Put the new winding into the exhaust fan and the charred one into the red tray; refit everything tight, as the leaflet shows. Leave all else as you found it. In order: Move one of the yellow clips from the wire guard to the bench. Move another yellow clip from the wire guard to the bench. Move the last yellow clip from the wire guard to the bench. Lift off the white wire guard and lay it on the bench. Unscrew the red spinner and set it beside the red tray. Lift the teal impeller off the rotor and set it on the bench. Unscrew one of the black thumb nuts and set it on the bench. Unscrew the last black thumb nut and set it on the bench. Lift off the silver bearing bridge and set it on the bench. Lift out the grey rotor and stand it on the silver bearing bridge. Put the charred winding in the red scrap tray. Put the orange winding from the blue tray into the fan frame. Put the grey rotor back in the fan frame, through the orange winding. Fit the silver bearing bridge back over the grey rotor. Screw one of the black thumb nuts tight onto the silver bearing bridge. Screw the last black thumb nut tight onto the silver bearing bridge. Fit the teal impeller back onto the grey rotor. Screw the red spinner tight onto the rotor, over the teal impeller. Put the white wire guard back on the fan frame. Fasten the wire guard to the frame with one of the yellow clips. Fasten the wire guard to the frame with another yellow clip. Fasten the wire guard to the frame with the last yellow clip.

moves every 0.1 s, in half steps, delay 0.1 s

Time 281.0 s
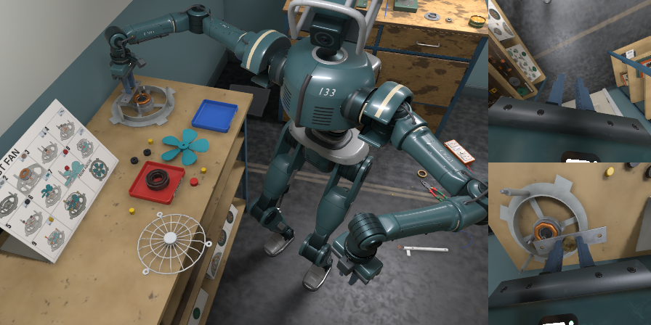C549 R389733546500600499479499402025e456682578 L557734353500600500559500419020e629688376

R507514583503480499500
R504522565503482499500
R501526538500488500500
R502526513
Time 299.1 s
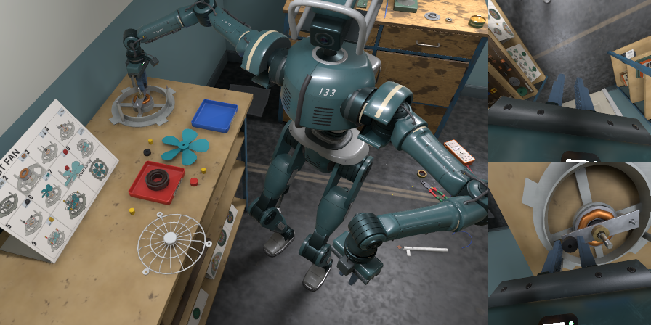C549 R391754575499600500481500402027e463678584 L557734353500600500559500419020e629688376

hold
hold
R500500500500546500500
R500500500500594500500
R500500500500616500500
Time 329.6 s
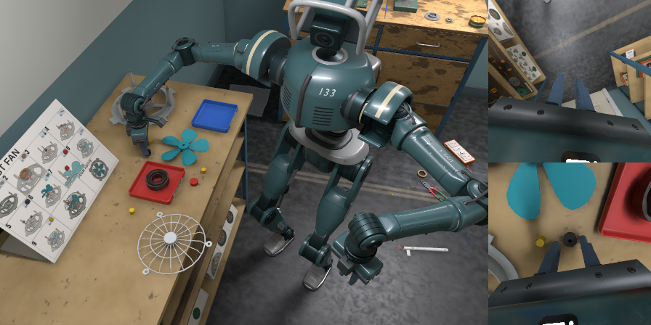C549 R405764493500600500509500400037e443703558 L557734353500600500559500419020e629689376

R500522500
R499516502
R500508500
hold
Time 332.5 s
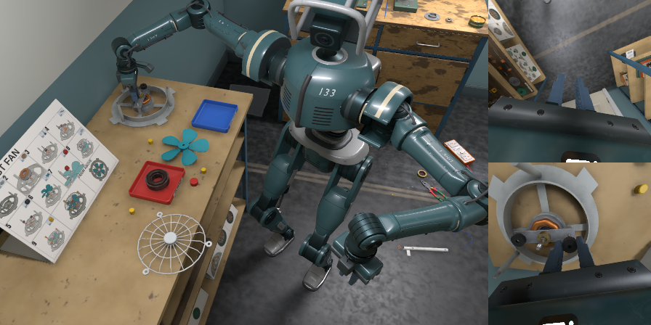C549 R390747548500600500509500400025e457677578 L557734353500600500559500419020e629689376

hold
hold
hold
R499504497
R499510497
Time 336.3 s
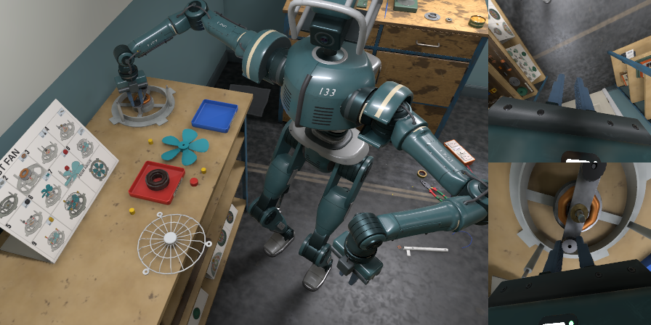C549 R389754548500600500595500531025e456678577 L557734353500600500559500419020e629688376

R503502499498618499500
R501502498500610500510
R501502498500570500508
R501500498498526499500
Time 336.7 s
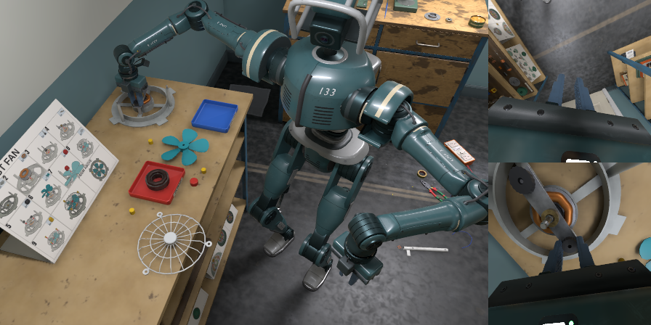C549 R390754548500600500587500451030e456678577 L557734353500600500559500419020e629688376

R500498500
R500500500500500500500
R498500499
hold
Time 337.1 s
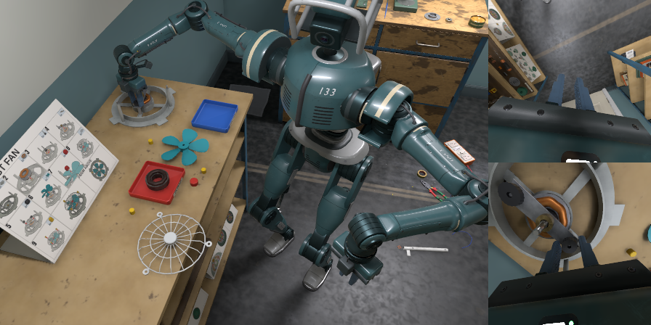C549 R390754548500600500581499441033e456678577 L557734353500600500559500419020e629688376

hold
hold
R500500500500454500500
R500500500500408500500
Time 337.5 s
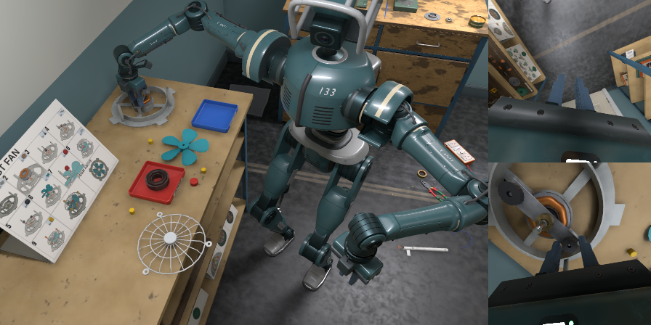C549 R389754548500600500582500443033e456678577 L557734353500600500559500419020e629688376

R500500500500386500500
R500500500500384500500
R502500501500384500500
R502500501500384500500
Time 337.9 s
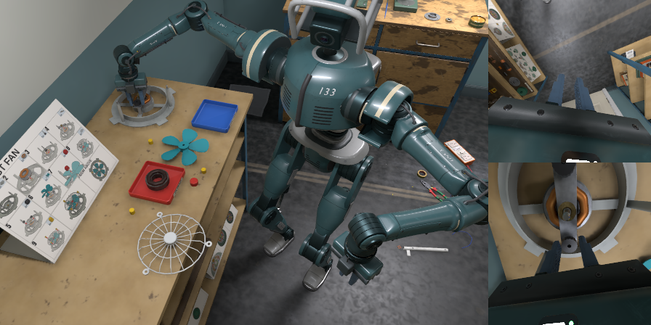C549 R389754548500600500598500520033e456678577 L557734353500600500559500419020e629688376

R500500500500382500500
R500500500500382500500
R500500500500384500500
R500500500500384500500
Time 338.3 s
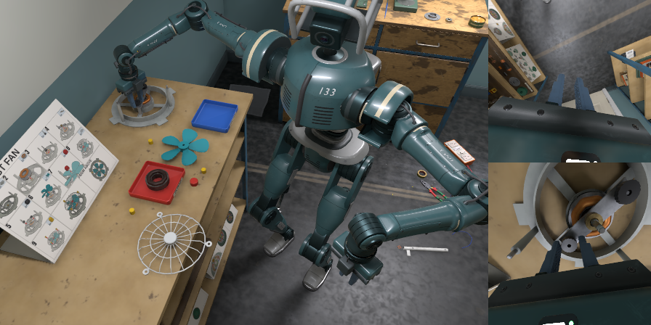C549 R390754548500600500550500587033e456678577 L557734353500600500559500419020e629688376

R500500500500384500500
R500500500500384500500
R500500500500384500500e502510504
R500500500500384500500
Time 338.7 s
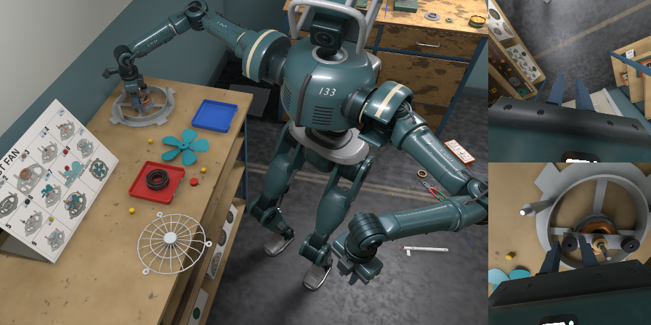C549 R390754548500600500470500595033e456678577 L557734353500600500559500419020e629688376

R498500499498384499500
R500500500500384500500
R500500500500384500500
R500500500500382500500
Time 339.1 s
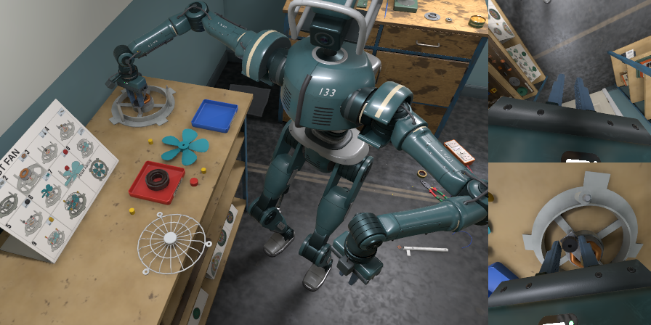C549 R390754548500600500409500542033e456680577 L557734353500600500559500419020e629688376

R500500500500382500500
R500500500500384500500
R500500500500384500500
R500500500500384500500
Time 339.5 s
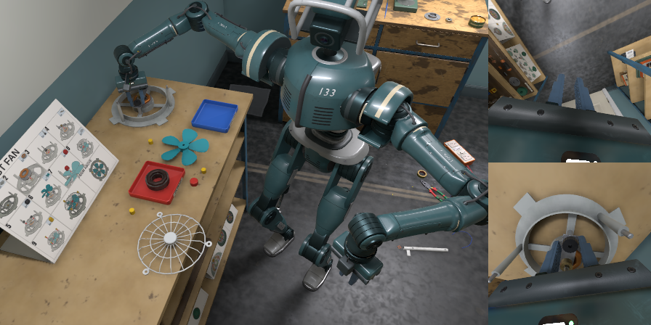C549 R390754548500600500408500461033e456679578 L557734353500600500559500419020e629688376

R500500500500384500500
R500500500500384500500
R500500500500384500500
R500500500500392500500
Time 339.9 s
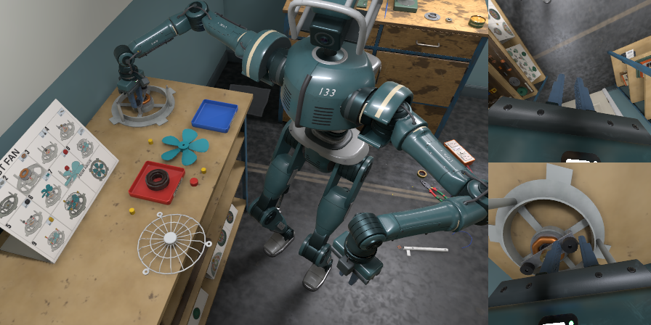C549 R390754548500600499468499405033e456679578 L557734353500600500559500419020e629688376

R500500500500430500500
R500500500500472500500
hold
R500500500500500500467
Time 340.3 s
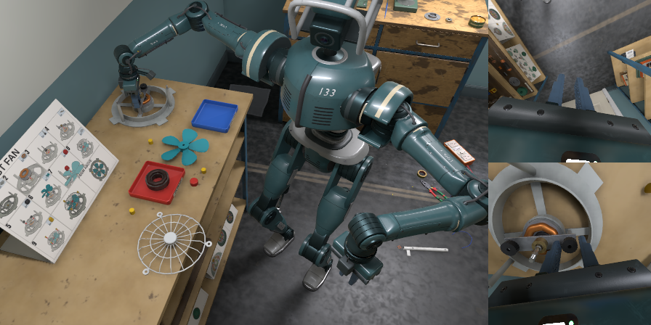C549 R390754548500600499509499400033e456679578 L557734353500600500559500419020e629688376

hold
hold
hold
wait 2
R500500500500546500500
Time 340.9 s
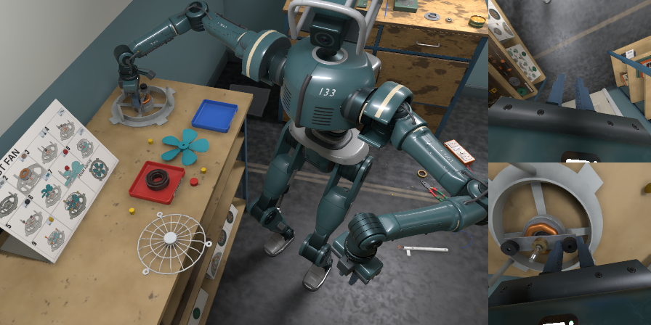C549 R390754548500600499509499400025e456679578 L557734353500600500559500419020e629688376

R500500500500592500500
R500500500500616500500
R500500500500616500500
R500500500500616500500
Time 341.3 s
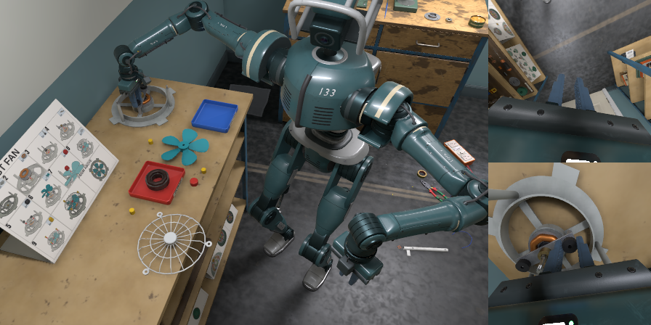C549 R390754548500600499458499409025e456679577 L557734353500600500559500419020e629688376

R500500500500616500500e499508502
R501500503500618500500
R501500503500616500500
R501500503500616500500
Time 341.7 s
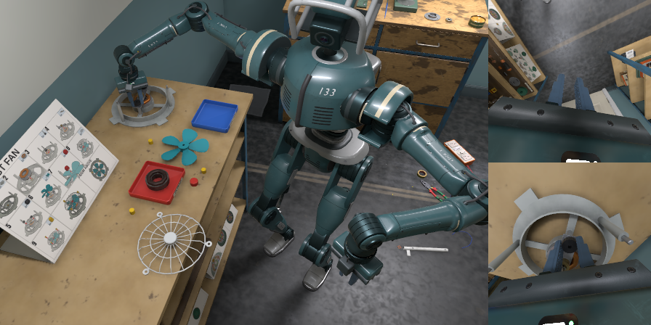C549 R389754548499600500404499470025e456680578 L557734353500600500559500419020e629688376

R502500501500618500500
R502500501500618500500
R502500501500616500500
R503500502500616500500
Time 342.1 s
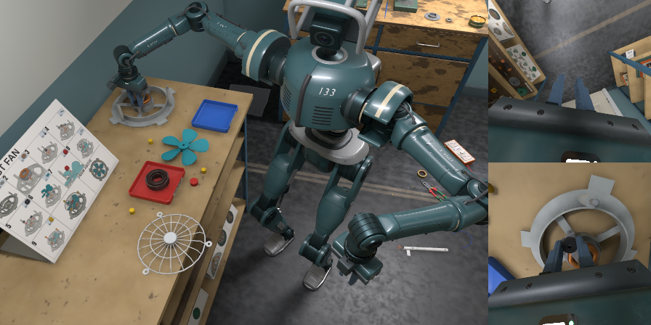C549 R389754548500600500414500551025e456679577 L557734353500600500559500419020e629688376

R503500502500616500500
R503500502500616500500
R504500500500616500500
R504500500500616500500
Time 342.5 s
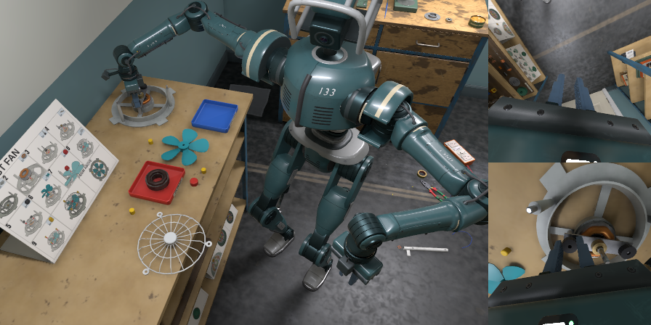C549 R389754548500600500480500598025e456679577 L557734353500600500559500419020e629688376

R504500500500616500500
R504500500500618500500
R503500499500616500500
R503500499500616500500
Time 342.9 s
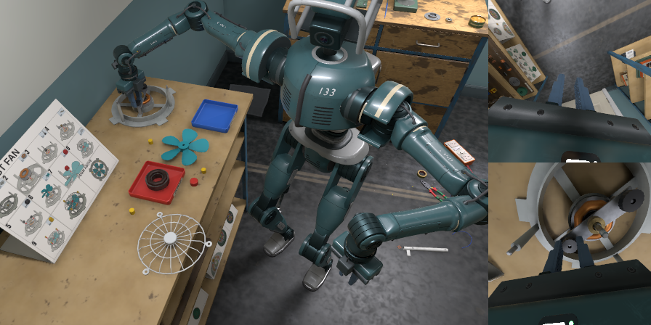C549 R389754548500600500559500581025e456678577 L557734353500600500559500419020e629688376

R503500499498616499500e500502500
R503500499498616499500
R503500499500616500500
R501500498500616500500
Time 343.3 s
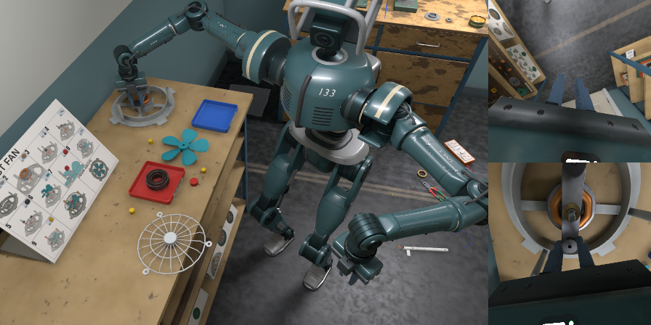C549 R389754548500600500599500510025e456678577 L557735353500600500559500419020e629689376

R501500498500610500510
R501500498500570500508
R501500498500528500500
R500500500
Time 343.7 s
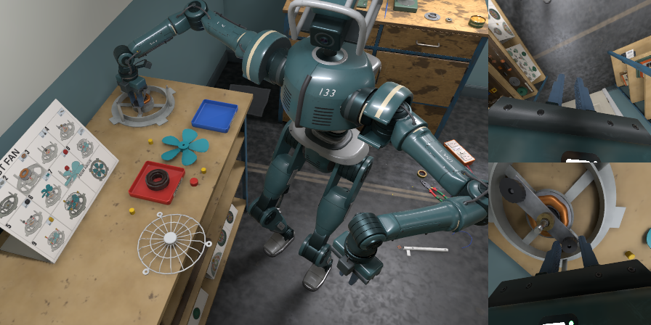C549 R390754548500600500582500443034e456678577 L557734353500600500559500419020e629689376

hold
hold
R500500500500452500500
R500500500500406500500
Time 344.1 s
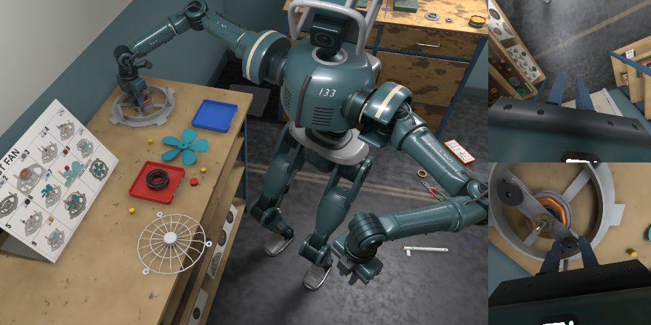C549 R390754548500600500582500443033e456678577 L557734353500600500559500419020e629689376

R500500500500386500500
R500500500500384500500
R500500500500384500500e502508504
R500500500500384500500
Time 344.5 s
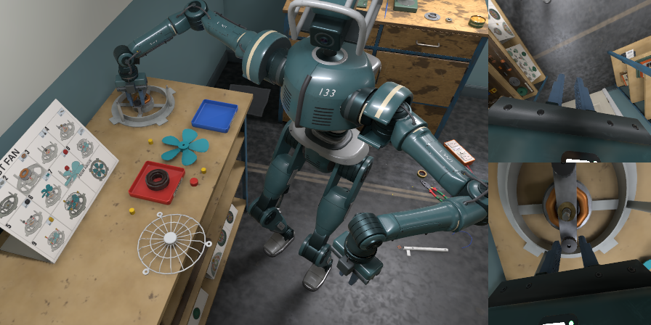C549 R390754548500600500598500521033e456678577 L557734353500600500559500419020e629689376

R500500500500384500500
R500502500500384500500
R500500500500384500500
R500500500500384500500
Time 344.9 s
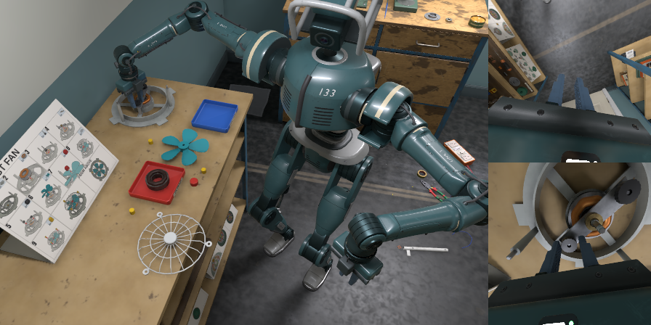C549 R390754548500600500551500586033e456679577 L557734353500600500559500419020e629689376

R500500500500382500500
R500500500500384500500
R500500500500384500500
R500500500500384500500
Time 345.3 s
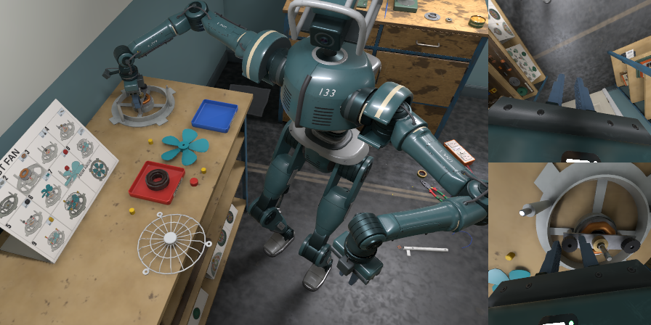C549 R390754548500600500470500595033e456679577 L557734353500600500559500419020e629689376

R500500500500384500500
R500500500500384500500
R500500500500382500500
R500500500500384500500
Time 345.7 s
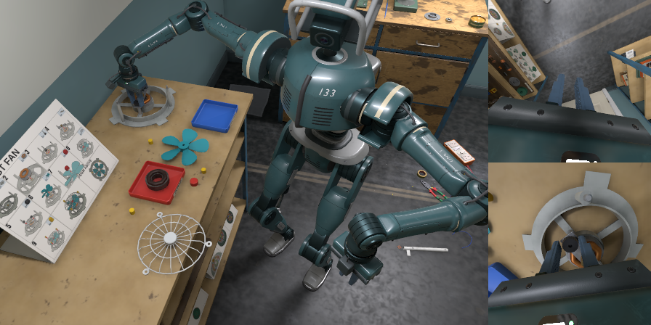C549 R390754548500600500409500542033e456679577 L557734353500600500559500419020e629689376

R500500500500384500500
R500500500500384500500
R500500500500384500500
R500500500500384500500
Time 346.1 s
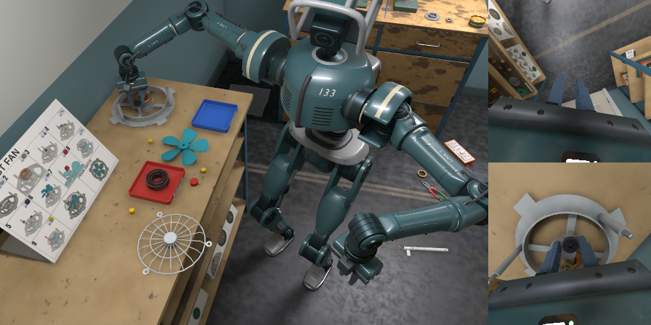C549 R390754548500600500408500460033e456679577 L557734353500600500559500419020e629689376

R500500500500384500500e501508503
R499500502500384500500
R498500499500384500500
R500500500501390498500
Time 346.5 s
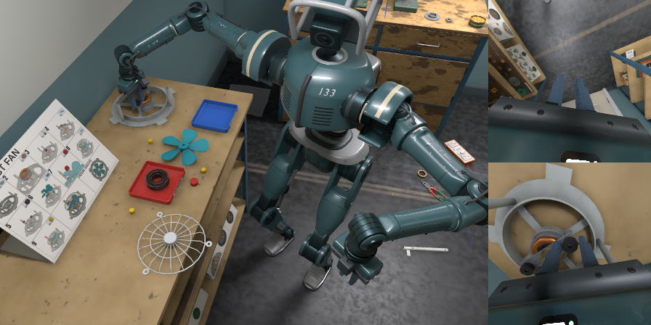C549 R389754548499600499468499405033e456680578 L557734353500600500559500419020e629688376

R501500498500430500500
R500500500500472500500
hold
R500500500500500500467
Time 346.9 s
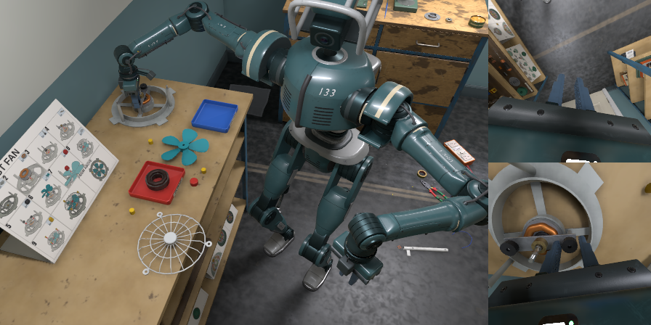C549 R389754548500600499509499400033e456680578 L557734353500600500559500419020e629689376

hold
hold
hold
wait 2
R500500500500546500500
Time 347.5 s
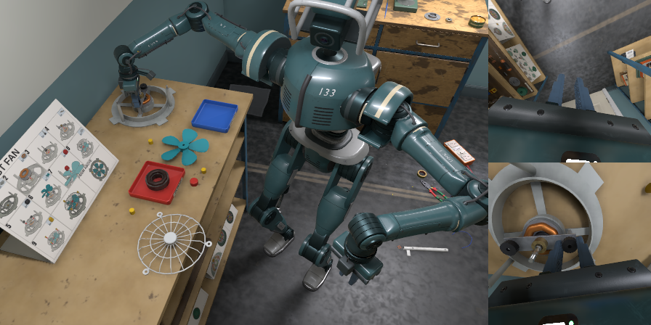C549 R389754548500600499509499400025e456680578 L557734353500600500559500419020e629689376

R500500500500594500500
R500500500500616500500
R500500500500616500500
R500500500500616500500
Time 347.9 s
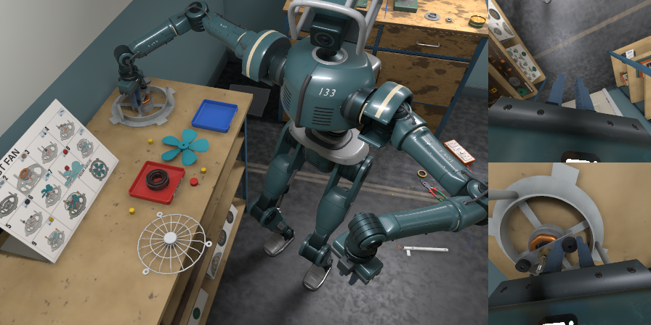C549 R389754548499600499458499409025e456679577 L557734353500600500559500419020e629688376

R502500501500616500500
R502500501500616500500
R502500501498616499500
R502500501498616499500
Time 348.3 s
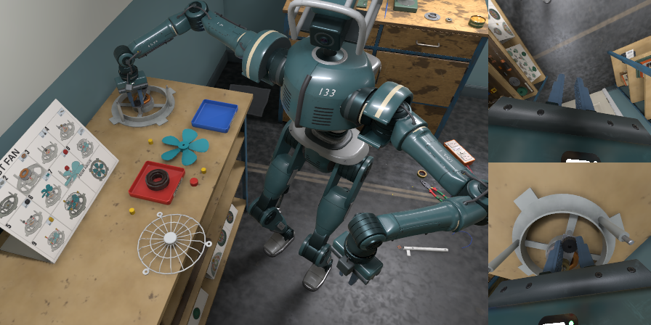C549 R389754548499600500405499470025e456679577 L557734353500600500559500419020e629688376

R502500501500618500500e501508503
R502500501500618500500
R502500501500616500500
R502500501500616500500
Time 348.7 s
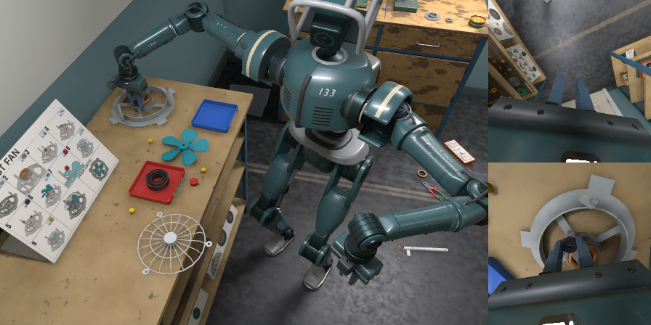C549 R389754548500600500414500551025e456680577 L557734353500600500559500419020e629688376

R502500501500616500500
R502500501500616500500
R502500501500616500500
R503500499500616500500
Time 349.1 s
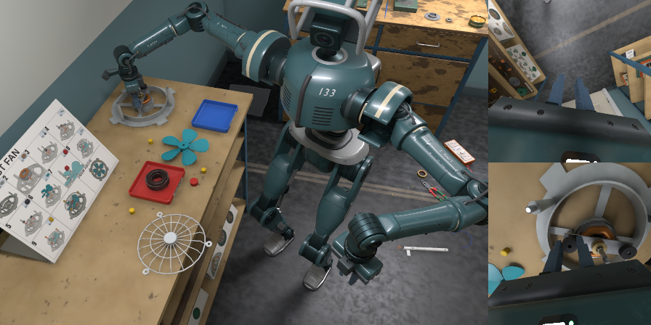C549 R389754548500600500480500598025e456679577 L557734353500600500559500419020e629688376

R503500499500618500500
R503500499500618500500
R503500499500616500500
R503500499500616500500
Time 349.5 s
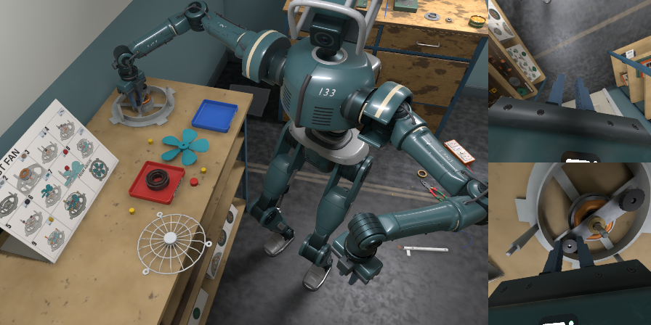C549 R389754548500600500560500580025e456679577 L557734353500600500559500419020e629688376

R503500499500616500500
R503500499500616500500
R503500499498616499500
R503500499498616499500
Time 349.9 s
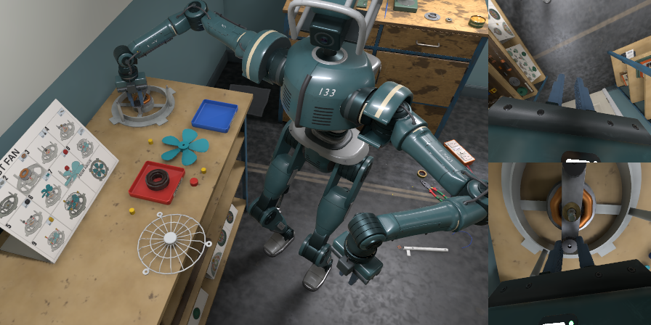C549 R389754548500600500599500510025e456678577 L557734353500600500559500419020e629688376

R501500498500610500510
R501500498500570500508
R500500500500528500500
hold
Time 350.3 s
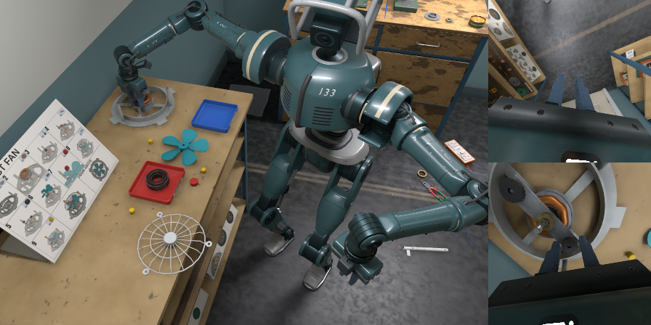C549 R390755548500600500582500443033e456678577 L557734353500600500559500419020e629688376

R500500500
hold
hold
R500500500500452500500
R500500500500406500500e502508504
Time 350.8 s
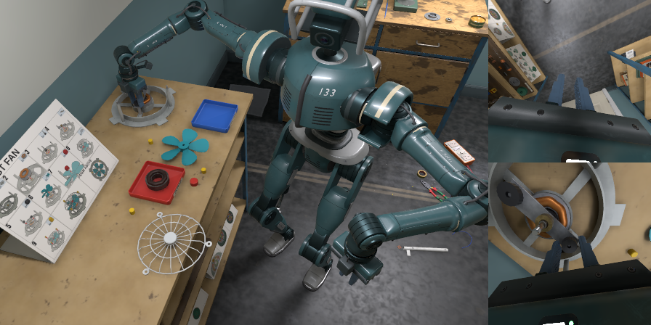C549 R390755548500600500582500443033e456678577 L557734353500600500559500419020e629688376

R500500500500386500500
R500500500498384499500
R500500500500384500500
R500500500500384500500
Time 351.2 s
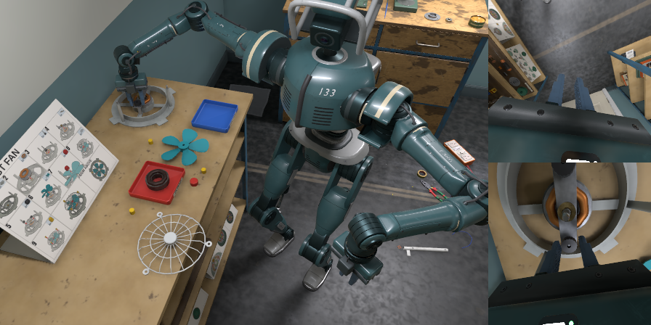C549 R390754548500600499598500520033e456679577 L557734353500600500559500419020e629688376

R500500500500382500500
R500500500500384500500
R500500500500384500500
R500500500500384500500
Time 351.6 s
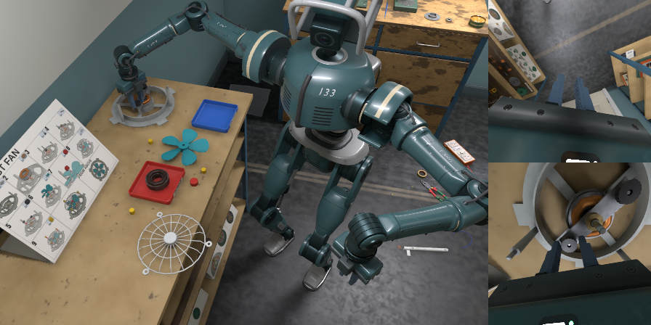C549 R390754548500600500551500586033e456679577 L557734353500600500559500419020e629688376

R500500500500382500500
R500502500500384500500
R500500500500384500500
R500500500500384500500
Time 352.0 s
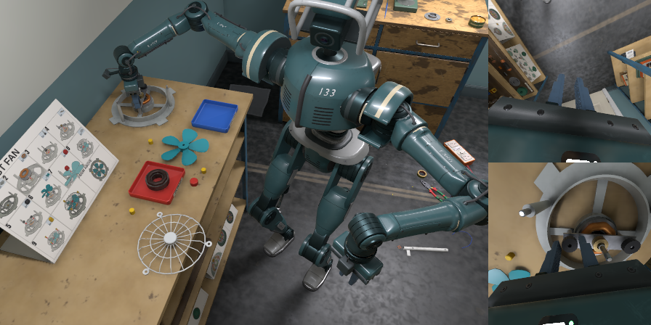C549 R390755548500600500470500595033e456679577 L557734353500600500559500419020e629688376

R500500500500384500500
R500500500500384500500
R500500500500384500500
R500500500500382500500
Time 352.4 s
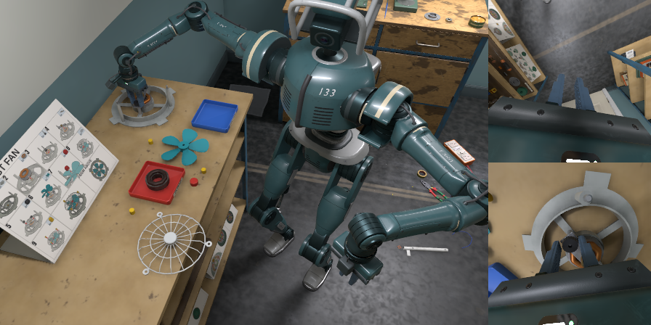C549 R390755548500600500409500542033e456679577 L557734353500600500559500419020e629688376

R500500500500384500500e502506504
R500500500500384500500
R500500500498384499500
R502502501500384500500
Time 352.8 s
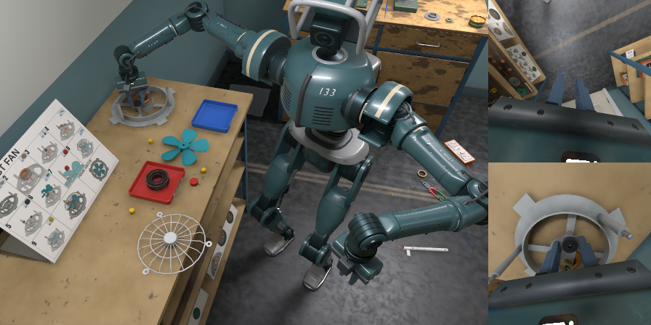C549 R390754548499600500408499460033e456680577 L557734353500600500559500419020e629688376

R500500500500384500500
R500500500500382500500
R498500499500384500500
R500500500500392500500
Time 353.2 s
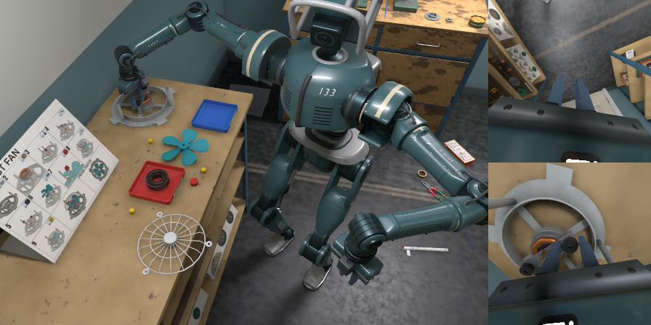C549 R390755548500600499468499405033e456679578 L557734353500600500559500419020e629688376

R500498500500430500500
R500500500500472500500
R500500500
R500500500500500500467
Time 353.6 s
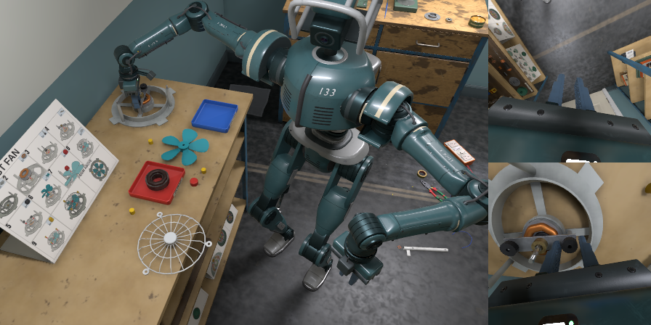C549 R390755548500600499509499400033e456679577 L557734353500600500559500419020e629688376

hold
hold
hold
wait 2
R500500500500546500500
